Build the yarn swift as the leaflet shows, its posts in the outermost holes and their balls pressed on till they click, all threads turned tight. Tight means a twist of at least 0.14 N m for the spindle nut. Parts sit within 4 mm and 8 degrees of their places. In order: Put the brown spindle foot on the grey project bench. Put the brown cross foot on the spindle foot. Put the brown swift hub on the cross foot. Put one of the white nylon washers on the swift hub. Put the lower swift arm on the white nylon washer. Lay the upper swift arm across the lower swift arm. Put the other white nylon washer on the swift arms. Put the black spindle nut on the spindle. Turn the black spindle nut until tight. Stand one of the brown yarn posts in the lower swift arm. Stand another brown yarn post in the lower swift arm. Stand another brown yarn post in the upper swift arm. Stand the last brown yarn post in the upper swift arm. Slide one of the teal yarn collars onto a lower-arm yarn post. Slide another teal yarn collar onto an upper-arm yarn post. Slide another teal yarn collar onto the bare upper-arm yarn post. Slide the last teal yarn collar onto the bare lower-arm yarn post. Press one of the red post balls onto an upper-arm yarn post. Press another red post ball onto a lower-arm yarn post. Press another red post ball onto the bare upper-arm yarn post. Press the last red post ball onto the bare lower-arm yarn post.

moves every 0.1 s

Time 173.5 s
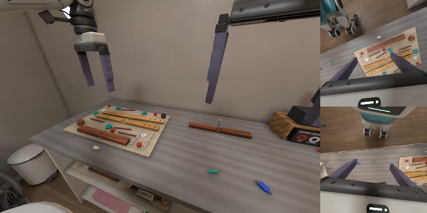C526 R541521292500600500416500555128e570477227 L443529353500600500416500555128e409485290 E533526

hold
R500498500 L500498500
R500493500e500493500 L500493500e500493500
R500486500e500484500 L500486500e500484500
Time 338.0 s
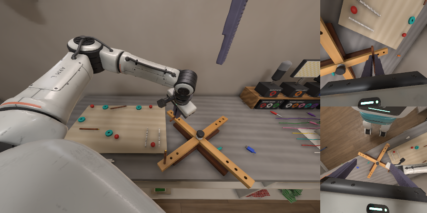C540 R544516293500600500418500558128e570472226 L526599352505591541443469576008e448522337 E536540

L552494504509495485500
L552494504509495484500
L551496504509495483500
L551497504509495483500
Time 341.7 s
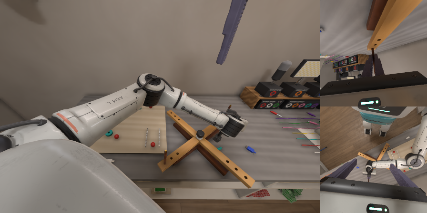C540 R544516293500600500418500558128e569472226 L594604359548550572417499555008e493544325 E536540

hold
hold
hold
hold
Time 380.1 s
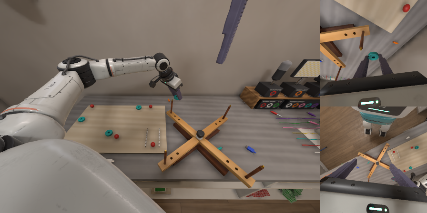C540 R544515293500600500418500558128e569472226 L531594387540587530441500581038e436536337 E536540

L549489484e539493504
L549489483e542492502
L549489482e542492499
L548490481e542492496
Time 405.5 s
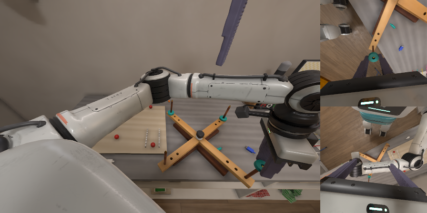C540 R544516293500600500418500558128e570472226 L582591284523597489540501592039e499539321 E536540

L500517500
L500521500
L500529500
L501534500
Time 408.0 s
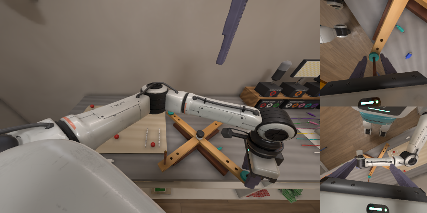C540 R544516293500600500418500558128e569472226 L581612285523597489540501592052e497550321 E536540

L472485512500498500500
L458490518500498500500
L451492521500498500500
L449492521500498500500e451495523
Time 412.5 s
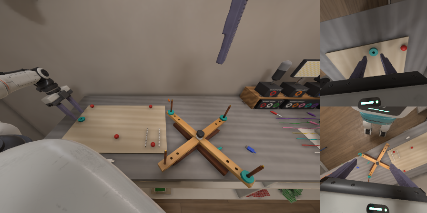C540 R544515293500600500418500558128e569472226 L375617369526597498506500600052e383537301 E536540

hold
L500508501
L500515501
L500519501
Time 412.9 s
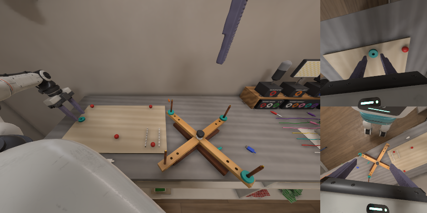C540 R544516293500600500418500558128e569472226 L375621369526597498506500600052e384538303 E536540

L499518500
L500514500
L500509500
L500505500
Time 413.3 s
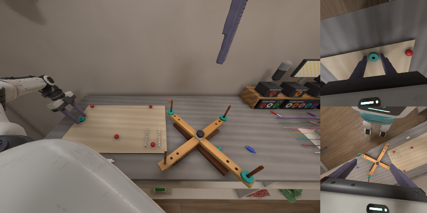C540 R544515293500600500418500558128e569472226 L375627369526597498506500600052e386539305 E536540

hold
hold
L500500500501500500460
L500500500501500500460
L500500500500500500460
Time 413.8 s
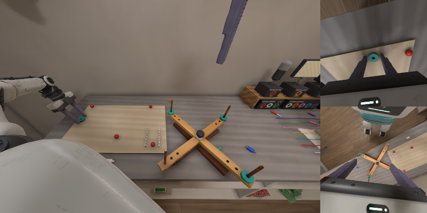C540 R544515293500600500418500558128e569472226 L375627369526597499506499600052e385538304 E536540

hold
hold
L500500500500500500461
hold
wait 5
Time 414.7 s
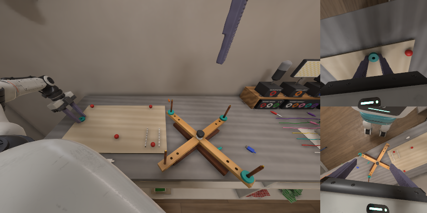C540 R544515293500600500418500558128e569472226 L375627369526597499506500600039e386539304 E536540

L501488499
L504478497500501500500
L517478489500506501500
L533483481501511502500
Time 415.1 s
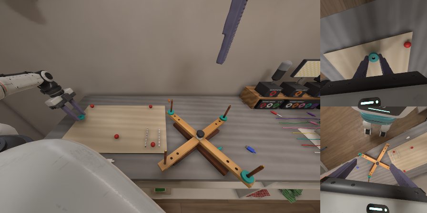C540 R544515293500600500418500558128e569472226 L378620367525597498510500599039e382536299 E536540

L541486477502514502500e484493469
L544486474501515501500
L546487474500516501500
L546487474499516501500
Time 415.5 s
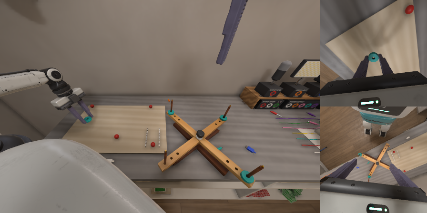C540 R544516293500600500418500558128e569472226 L399613355520598495535498594039e377533286 E536540

L546487474499515501500
L545487474500515501500
L545487474500516500500
L545487474499516500500e500502501
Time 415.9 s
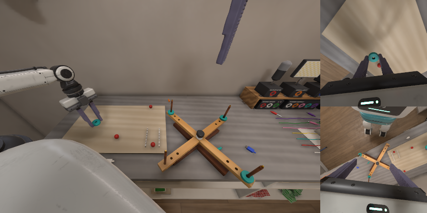C540 R544516293500600500418500558128e569472226 L419607344516598491556498583039e376531283 E536540

L545487474499515500500e502505507
L545487474499515500500
L545486474499516500500
L545487474498516500500
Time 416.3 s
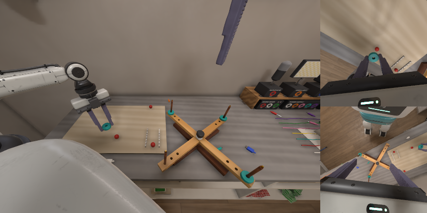C539 R544516292500600500418500558128e570472226 L437602334512599488572499570039e377532287 E536540

L545487475498515500500
L544487475499515500500
L544486475499515500500
L545486474498515500500
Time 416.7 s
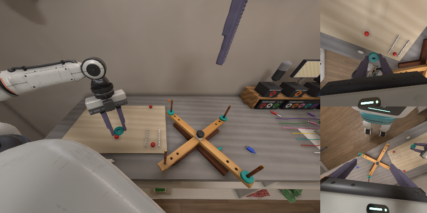C539 R544516293500600500418500558128e570472226 L459595322508598484587501549039e383535301 E536540

L545487474498515499500
L544487475498515499500
L544486475498515499500
L545486475497515499500e549503541
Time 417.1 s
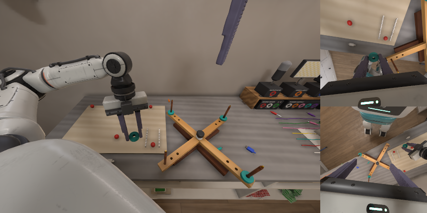C540 R544516293500600500418500558128e570472226 L479589310504598480596502527039e400539320 E536540

L545487475497515499500
L545486475498515499500
L543487475498515498500
L541487477497514498500
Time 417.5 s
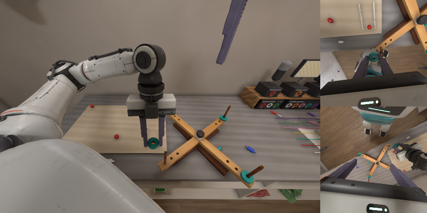C540 R544516293500600500418500558128e569472226 L498583299500597476600501504039e425539334 E536540

L533490481497511499500
L523493486498508499500e531496506
L512498492e514496501
L504503496500501499500
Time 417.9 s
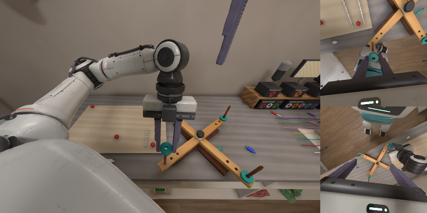C539 R544516293500600500418500558128e570472226 L506581294498597474600501494039e441537338 E536540

L500504498
L499502499
hold
hold
L499507505
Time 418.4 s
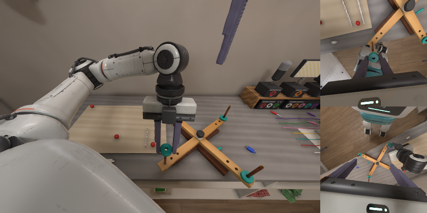C540 R544516293500600500418500558128e570472226 L506582294498597474600500494039e440538338 E536540

L499513509
L500514506
L500514502
L500513500
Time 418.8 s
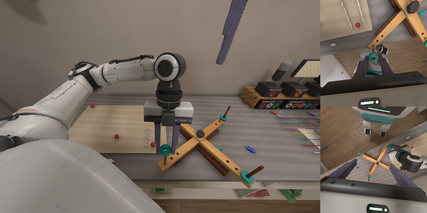C540 R544516293500600500418500558128e570472226 L506588296498597474600500494039e438541337 E536540

L500514500
L500517501
L500521500
L500528500
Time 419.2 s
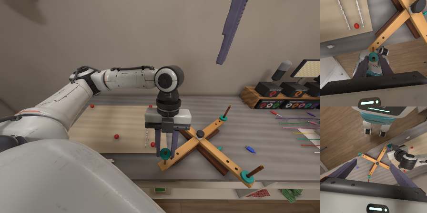C540 R544516293500600500418500558128e570472226 L506596296498597474600500494039e437545337 E536540

L500534500
L501533501
L501529501
L500521500e496505499
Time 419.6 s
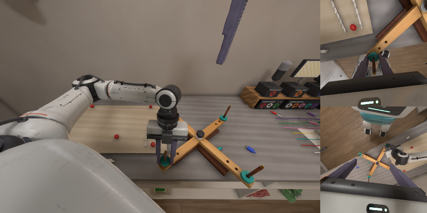C540 R544516293500600500418500558128e570472226 L506610296498597474600501494039e436552336 E536540

L500513500
L500506500
hold
hold
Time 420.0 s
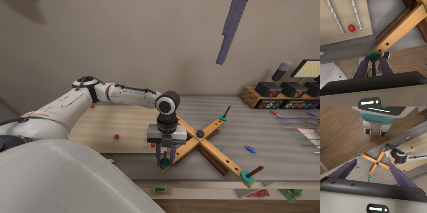C540 R544516293500600500418500558128e570472226 L506613296498597474600500494039e436552336 E536540

hold
hold
hold
hold
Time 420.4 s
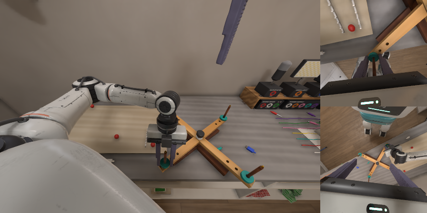C540 R544516293500600500418500558128e570472226 L506613296498597474600500494039e436552336 E536540

L500500500500500500513
hold
hold
hold
hold
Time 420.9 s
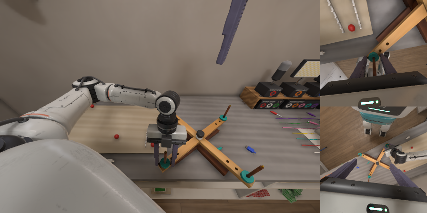C540 R544516293500600500418500558128e570472226 L506613296498597474600500494052e436552336 E536540

hold
L500499500
R503506499500502502500 L501492503500501500500
R507513498501505505500e524507496 L502483507500503500500
R512521498502509508500e535510492 L506479518501507500500
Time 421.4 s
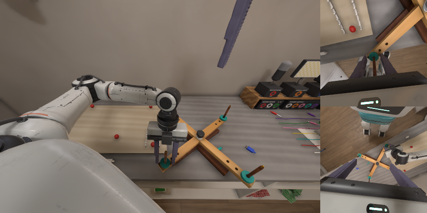C540 R545518292497600501421497561128e575473225 L507610298498597474600500492052e436550336 E536540

R515527497502511510500e539513488 L510479532501513500486
R516530496501512511500 L509482537501517499500
R517531497500513512460 L506485535501518499500
R517531497500513513460e540524486 L501491531501517500500
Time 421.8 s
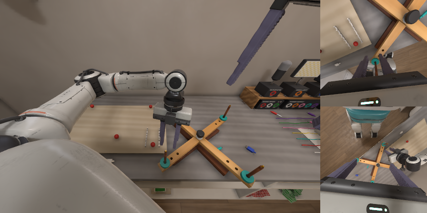C540 R551529291483598504432485572128e591480219 L510602311494597476596499472041e441546337 E536540

R517531496500513513460e542531487 L497496527501517500500
R518531496499512512460e536531486 L493502522501518500500
R517530496498512512460 L488506518501518500500
R516530496498512512460 L483512513501517501500
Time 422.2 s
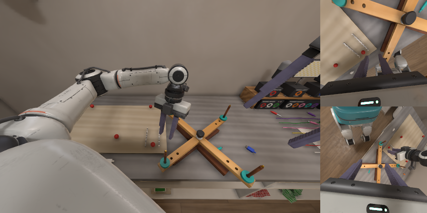C540 R560545289463593509454474585088e607493212 L507601322487597480583500445038e441545337 E536540

R517530496497512513460 L479517509500517501500
R518531496497511513467 L476521504499517501500
R517531497497511513500e517524485 L474524501499516501500
R517530497496511513500 L477521499500513500500
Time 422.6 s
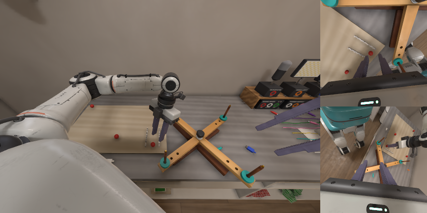C540 R567559288447584513476471593048e617504205 L497610325481597483567500426038e434549336 E536540

R518529496495511513500 L482516498500510500500
R518530496495510513500e514534490 L490511498
R518530497495510513500e512534491 L495507498
R518530496494510513500e509531492 L498504499
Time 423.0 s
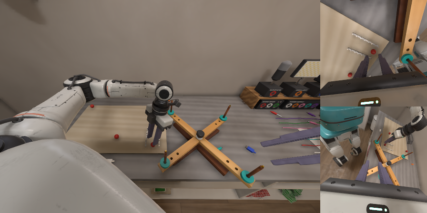C540 R575572286433573516497476597034e622518200 L491616324480597485560500420038e430550335 E536540

R518529496494509513500e507531494 L499502500
R518529496493508514500e506537496
R518529496493508514500e504537497
R518529496493508513500e503535499 Le501499500
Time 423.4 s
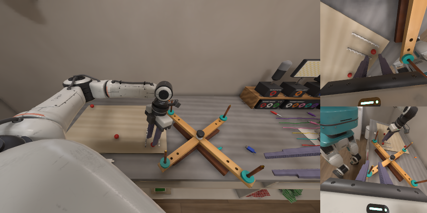C540 R583584284421559519514487598034e625533198 L491616324480597485560500420038e430550335 E536540

R517526497493507513500e500534502
R513522497494505510500e499526505 L500500500500501500500
R509517498496503507500e498522503
R503509500498502504500e498515501
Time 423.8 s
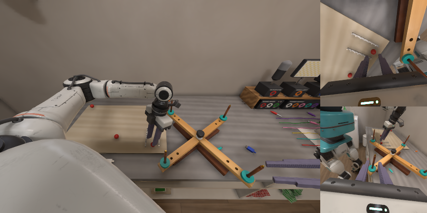C540 R589594283415548520522498597034e625546199 L491616324479597485559500419038e430550335 E536540

R499506500e499509501
R498503501e499507499
R498502501
R499501500
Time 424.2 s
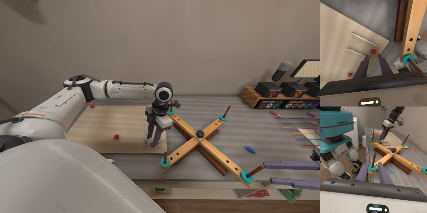C540 R589597283414547521524500597034e624550199 L491617324479597485559500419038e430550335 E536540

hold
hold
R493503502 L500508499
R486506504 L500516499
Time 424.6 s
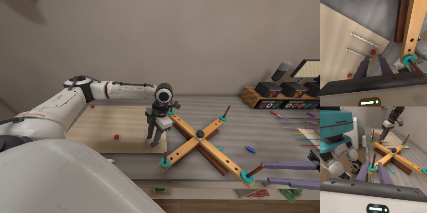C539 R587598284414547521524500597034e624550199 L491619324479597485559500419038e430551335 E536540

R483508504499500499500 L500520499
R484508504 L500519500499499500500
R486508503 L500515500
R489506503 L500510500500500500500
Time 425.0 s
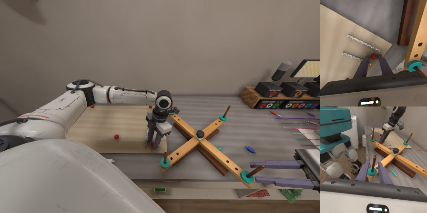C540 R580601285415548521524500597034e624551199 L491626324479596484560500420038e430554334 E536540

R493503501
L500501500
hold
R501500500500500500466 L500500500500500500462
hold
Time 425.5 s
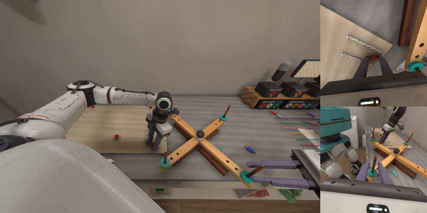C540 R579602285415548521524500597034e624552200 L491627324479597484560500420038e430555334 E536540

hold
hold
hold
hold
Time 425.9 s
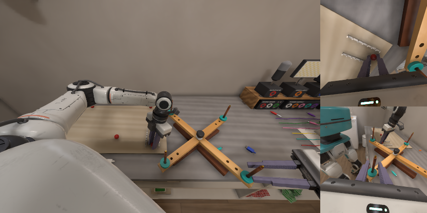C540 R579602285415548521524500597030e624552200 L491627324479597484560500420023e430555334 E536540

hold
hold
hold
hold
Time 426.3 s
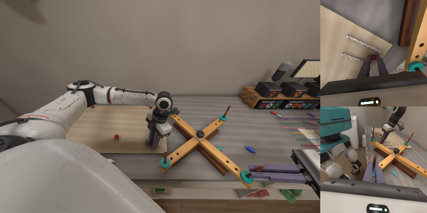C540 R579602285415548521524500597009e624552200 L491627324479597484560500420023e430555334 E536540

R498500499 L500489500
R496500497 L503478499500499500500
R495500496500500501500 L516477495501493500500
R495500496 L530480490502486500500e524493507
